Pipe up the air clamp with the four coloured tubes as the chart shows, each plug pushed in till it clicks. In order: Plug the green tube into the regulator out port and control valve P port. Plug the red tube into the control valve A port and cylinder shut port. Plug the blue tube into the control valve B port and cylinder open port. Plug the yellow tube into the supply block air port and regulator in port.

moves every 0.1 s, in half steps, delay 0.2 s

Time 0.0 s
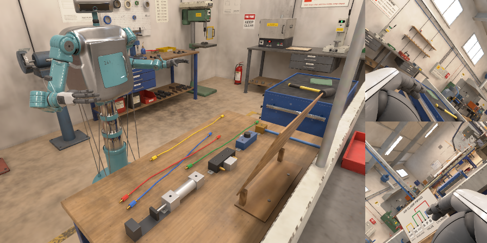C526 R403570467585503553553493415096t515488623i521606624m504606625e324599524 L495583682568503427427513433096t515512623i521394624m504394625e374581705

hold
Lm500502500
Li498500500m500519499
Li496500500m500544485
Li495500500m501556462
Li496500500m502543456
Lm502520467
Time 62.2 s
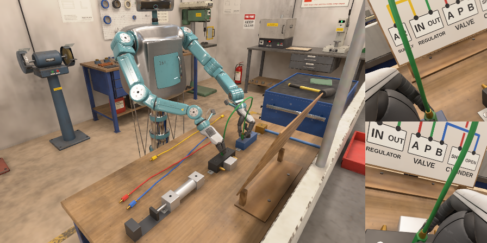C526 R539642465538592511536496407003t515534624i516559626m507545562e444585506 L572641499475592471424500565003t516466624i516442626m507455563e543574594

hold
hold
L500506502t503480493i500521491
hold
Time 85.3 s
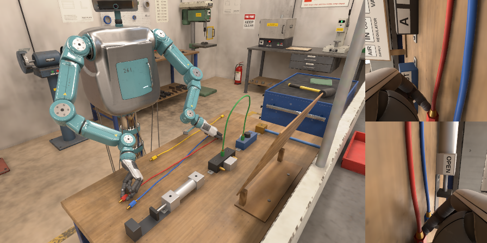C526 R437657412462568438583496445004t514533624i516559625m507545563e373586456 L543657523554569549431503572018t515477624i515431625m506456572e511583577

L502450498t500499500
L502466496t499499500
L502486498
hold
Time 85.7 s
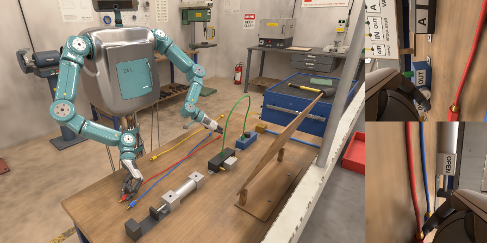C526 R437657412462568438583496445004t514533624i516559625m507545563e373586456 L543647523554569549430504571019t516477624i516430625m506456574e515580580

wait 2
L498502500i499499500
L498518500t500496500i499503500
L498536502
L498544502i500504500
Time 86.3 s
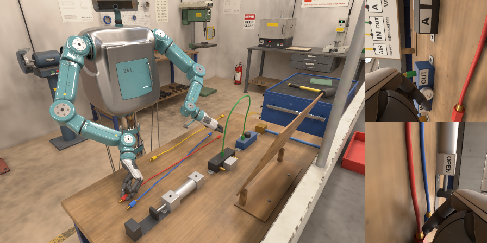C526 R437657412462568438583496445004t514533624i516559625m507545563e373586456 L544646523553569549430504571018t515476624i515430625m506456574e515579580

L500540500t500497500i501503500
L500530498t500499500i500501500e488508485
L500522500t500497499i500504499e493504487
L500510500500500500500t501490498i501510498m500500497
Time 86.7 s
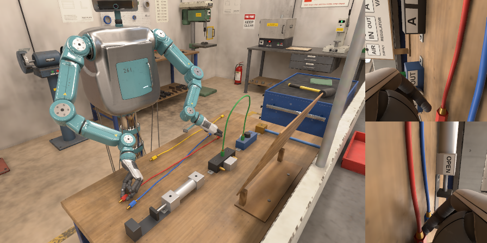C526 R437657412462568438583496445004t514533624i516559625m507545563e373586456 L543654523553569549430504571013t515472624i515433625m506456574e512582578

Lt500501500i500500501m500501500
Li500497501m500500501
Lt500501500i500500499m500500501
Lt501491498i501509497m500500498
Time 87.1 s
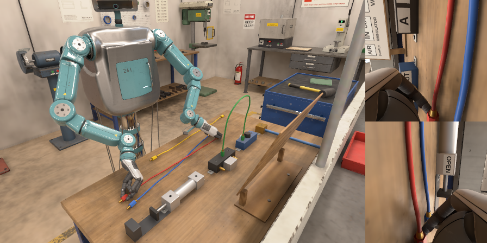C526 R437657412462568438583496445004t514533624i516559625m507545563e373586456 L543657523554568550430503571006t516468623i516438625m506456573e511583577

L500502498t501484496i502516495m500500497
Lt499502501i499497501m500500501
Lt500498500i500499500m500500501
Lt501491497i501506498m500500499
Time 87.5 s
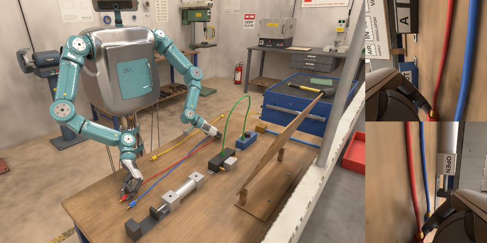C526 R437657412462568438583496445004t514533624i516559625m507545563e373586456 L543657523554568550430503571004t515467623i516439624m506457572e511583577

Lt502485495i502513496m500500497
Lt502487496m500500497
Lt502487496i502513496m500500497
Lm500500497
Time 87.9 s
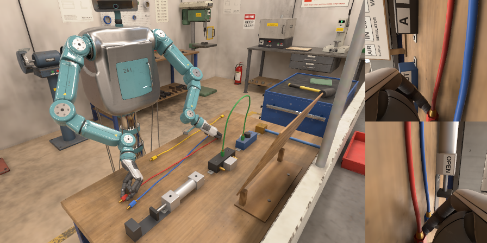C526 R437657412462568438583496445004t514533624i516559625m507545563e373586456 L543657523554568550430503571003t515466623i516439624m506457571e511583576

Lm500500497
Lm500500497
hold
Lt502486496m500500497
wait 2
Lt502487496m500499498
hold
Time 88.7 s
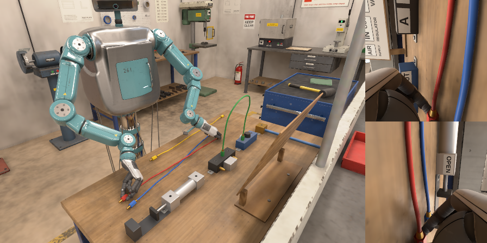C526 R437657412462568438583496445004t514533624i516559625m507545563e373586456 L543657523554568550430503571003t515466623i516439624m507456565e511583576

L500504500t502488496i502512496
L500506500
hold
Lt502487496i502513496
hold
hold
L500500500
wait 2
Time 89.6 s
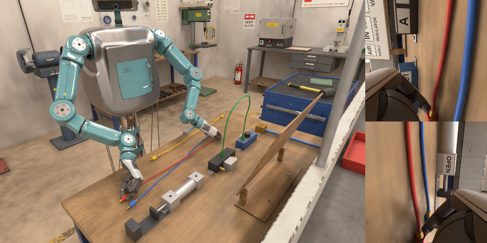C526 R437657412462568438583496445004t514533624i516559625m507545563e373586456 L543657523554568550430504571004t514466623i516439624m507455563e510583576

hold
L500500500
hold
Lt503486495i503514495
hold
Lt502490497i502510497
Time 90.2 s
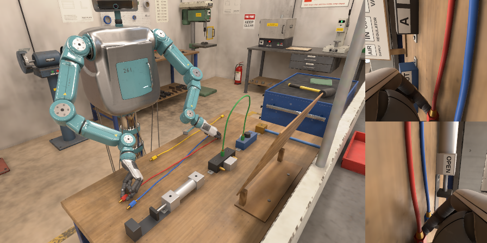C526 R437657412462568438583496445004t514533624i516559625m507545563e373586456 L543657523554568550430503571003t515466623i516439624m507455563e511583577

Lt500497499i500503499
Lt500501500i499500500
Lt499502500i499499500
Lt500502500i500498500
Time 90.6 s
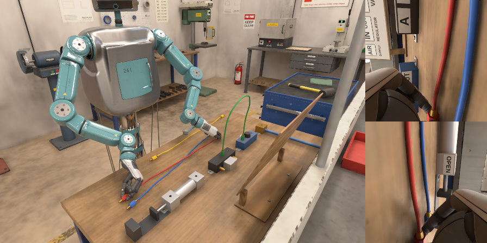C526 R437657412462568438583496445004t514533624i516559625m507545563e373586456 L543657523554568550430503571004t515466623i516438625m507455563e511583577

hold
hold
L502504500
L502506500t500499501i499501501m500501511
L500506498t501497501i500502501
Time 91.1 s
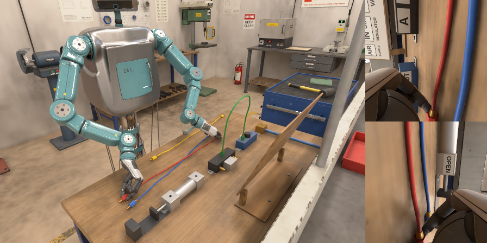C526 R437657412462568438583496445004t514533624i516559625m507545563e373586456 L543657523553568550430503571008t515468623i516436625m507455563e511583577

Li500503501
Lt502500500i501505500
Lt502495499i500505499
Lt503489496i502510496m500500498
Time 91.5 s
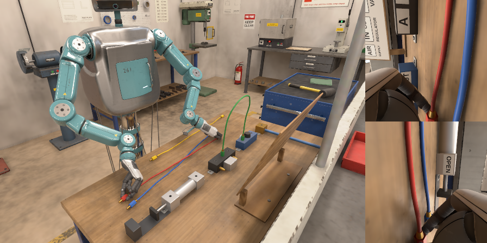C526 R437657412462568438583496445004t514533624i516559625m507545563e373586456 L543657523554568550430504571006t513468625i515438626m507457574e510583576

Lt504482494i503516494m500500497
Li503516494
Lt503484495m500500497
Lm500500497
Lm500500497
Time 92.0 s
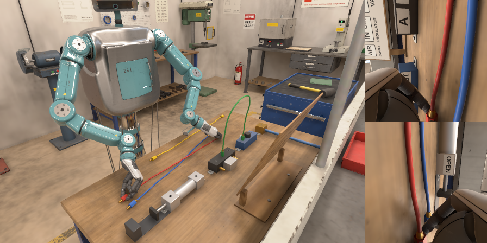C526 R437657412462568438583496445004t514533624i516559625m507545563e373586456 L543657523554568549430504571003t514466624i516439625m507456571e510583576

Lm500500497
hold
R498502500502500498500t502520493i503482493 L500502502500498502500t503483495i503518494m500500497
R498494500507500495500i503481493 L500494504495498508500t503483494i503518493m500500497
R498484500513500489500t502521493 L502484504489500513500i503519493
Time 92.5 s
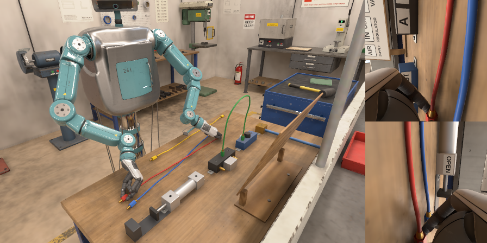C526 R437657412462568438583496445004t514533624i516559625m507545563e373586456 L543657523554568549430504571003t514466624i516439625m507456567e510583576

R498472498520502482500t502518494i503484494 L504472504480500518500t502485495i503515495m500499497
R498468498527504477500t502512497i502490497 L504468504475498523500t500491497i501509497
R498472498529506477500t501510497i501491497 L506472505473498525500t500493498i501507498
R500478498529508477500 L505480507473498525500
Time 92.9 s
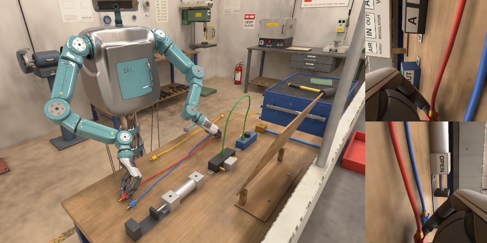C526 R437655412467576444583495444004t514533624i516559625m507545563e368584453 L543655523547576544429503571003t515466624i516440625m507456564e514581582

R502484500529510477500 L505486509473498525500
R504488502529508477500 L505488509473498525500i501507498e519476550
R504490502530508479500 L505488507473498525500e517474546
R506490505530508479500 L505488507473498525500
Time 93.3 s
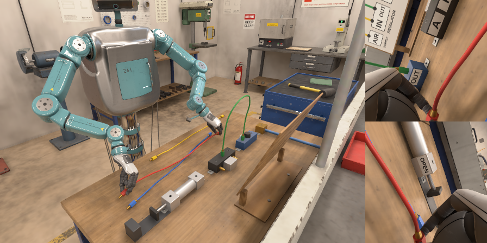C526 R438650412479591463578493438005t514532624i516559625m507545563e361579450 L544650524531591528427504569004t515467624i516440625m507455563e519576594

R508488505530508479500 L505490507473498525500
R509490509530506479500 L503492508475498525500t499492497
R511492509531504477500 L503492506473498527500
R513494511529502477500 L503494506473500527500
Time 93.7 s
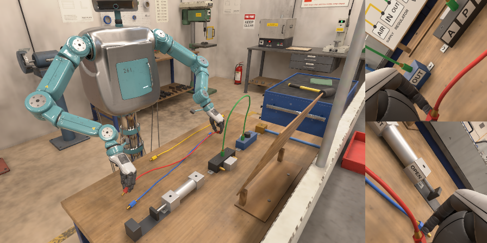C526 R439648414492599485574495432004t514533624i516559625m507545563e358575448 L544648525513599510426503567004t515467624i516440625m507455563e522571603

R515494514529502477500 L501494506473500525500
R516496516529502475500e493486493 L502494504471498525500
R518494516527506475500e494490495 L502494500471494525500
R520492516525510475500 L500494500473490523500
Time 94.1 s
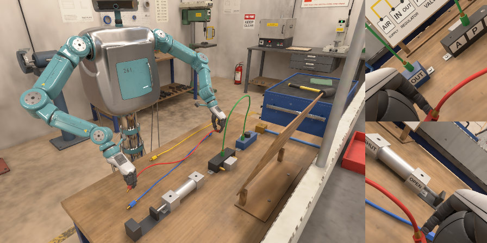C526 R443647418509599506571498430004t514533624i516559625m507545563e355572447 L544647525494599491425502566004t513466624i516440625m507455563e523568612

R526490517525514475500 L503490494474486521500
R532486516525516475500 L503486488474484521500
R542482519523518476500 L504482478474482521500
R554480520521518476500 L502480466474482519500
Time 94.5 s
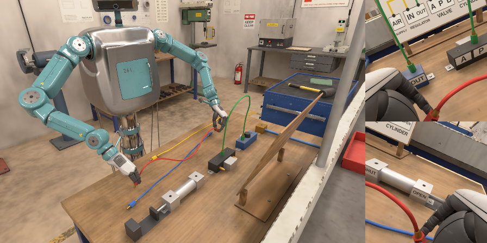C526 R448645421528593523566499425004t514533624i516559625m507545563e354572447 L543645524479593470420501561004t513466624i516440625m507455563e522567616

R570478526519520476500 L500478448474480517500
R582478527517522478500 L497478433476478513500
R592476524512524483500 L500476424483476510500
R599474519505526490500 L505476418489474505500e480544443
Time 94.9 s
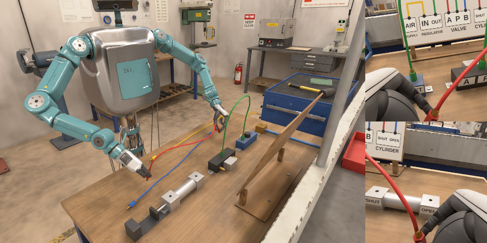C526 R460640426548582532555500417004t514533624i516559625m507545563e358578451 L544640516471582450413499549004t513466623i516440625m507455563e519571616

R601476513500528496500t501511497i502490497 L512476413496472500500
R604478509498530500500t501513496i502488496 L514476409500470498500t502491498i501508497
R604482505498532504500t501515495i502486495e617528549 L514482409504468498500
R600486501498536504500t502517494i503484494e622512548 L514486409504466498500t502489497i502510497
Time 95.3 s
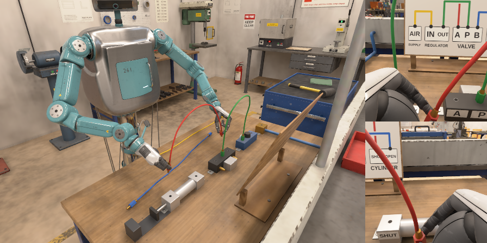C526 R481635430560576526539501408004t514533624i516559625m507545563e373590460 L545635498478576438405499532004t513466623i516440625m507455563e515580604

R583492499498538504500t502519493i503483493 L513494423504462498500t502487496i502511496
R563496499498536504500t502520493i503481492 L511498441504464498500t502486495i502513495
R534498498496530504500 L506498466504470498500t502484495i502515495
R514500498496522504500 L502498486502478498500t502482494i503517494
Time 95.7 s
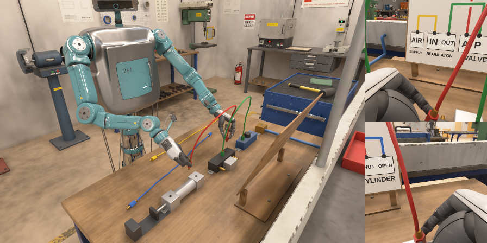C526 R501632430563577511515501401003t514534624i516559625m507545563e397593470 L548632480494577437400499508003t514466624i516440625m507455563e509586583

R504500498498512502500t502517494i503484494 L500500496500488498500t502485495i503514495
Rt501511497i502490497 L500500500500496498500t501492497i501509497
Rt501509498i502492498 L500500500t501494498i501507498
Li500507498
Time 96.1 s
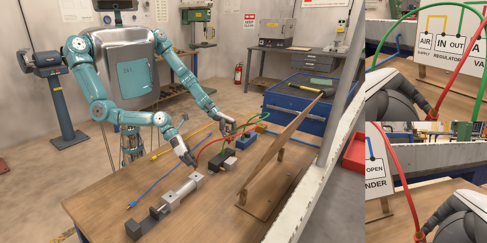C526 R506632429562578499499500400003t514534624i516559625m507545563e407593476 L549632475505578438400499492002t514465624i516440625m507455563e504587574

Ri501491497
L500500500t501492498
hold
hold
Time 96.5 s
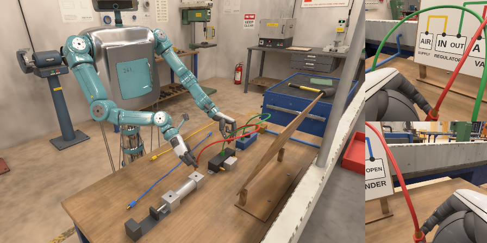C526 R506632429562578499498500400004t514533624i516560626m507545563e407593476 L549632475505578438400500491004t514466624i516440625m507455563e504587574

hold
hold
hold
L500502500496500500500
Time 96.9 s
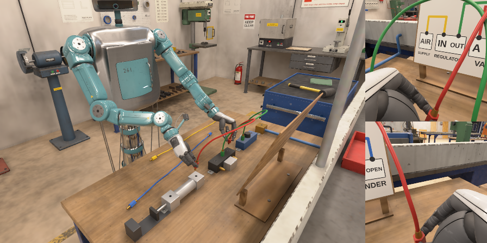C526 R506632429562578499498500400004t514533625i516559625m507545563e407593476 L549632475505578438400500491003t514466624i516440625m507455563e504587574

L500504502490500499500
L500506502482500498500e498510520
L500506502474500497500
L500506502472500499500
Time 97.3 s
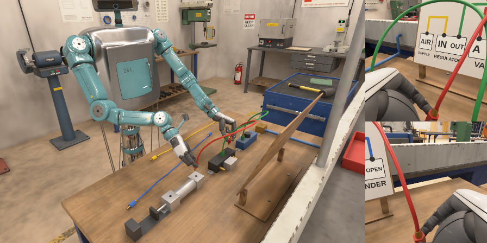C526 R506632429562578499498500400004t514533625i516559625m507545563e407593476 L549632475505576436400500491003t514466624i516440625m507455563e503588575

L500508504472500499500
L500506502478500498500
L498504500484500498500
hold
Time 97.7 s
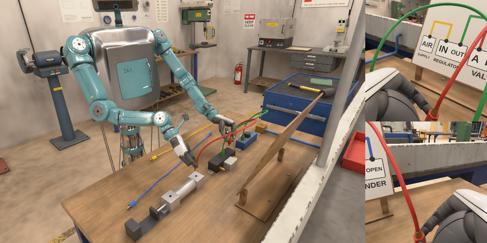C526 R506632429562578499498500400004t514533625i516559625m507545563e407593476 L549633475506563422400499492003t514466624i516440625m507455563e501592579

L500502500
hold
hold
hold
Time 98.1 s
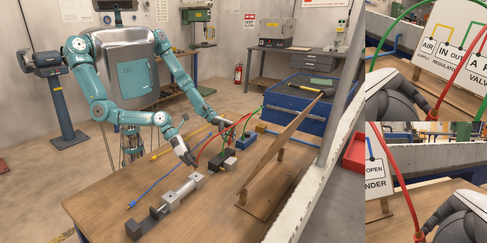C526 R506632429562578499498500400004t514533625i516559625m507545563e407593476 L549633475507557418400499492003t514466624i516440625m507455563e499593580

hold
Lt499493498
hold
hold
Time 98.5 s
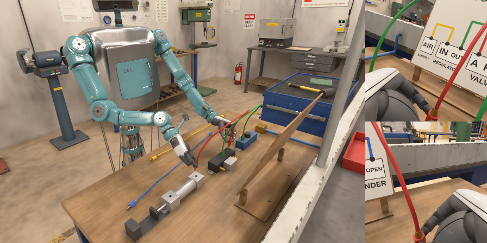C526 R506632429562578499498500400004t514533625i516559625m507545563e407593476 L549634475507557418400499492003t514466624i516440625m507455563e499593580

hold
hold
hold
hold
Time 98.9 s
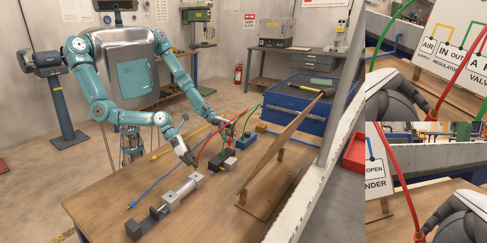C526 R506632429562578499498500400004t514533625i516559625m507545563e407593476 L549634475507557418400499492003t513466624i516440625m507455563e499593580

hold
hold
hold
R500502500 Lt501493498
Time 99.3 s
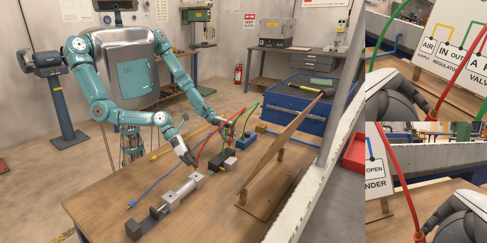C526 R506632429562578499498500400004t514533625i516559625m507545563e407593476 L549634475507557418400499492003t513466624i516440625m507455563e499593580

R504510500 L498506500
R508520501 L496514500
R506526501 L496520500
R504528500 L498522498
R502524500 L500520500
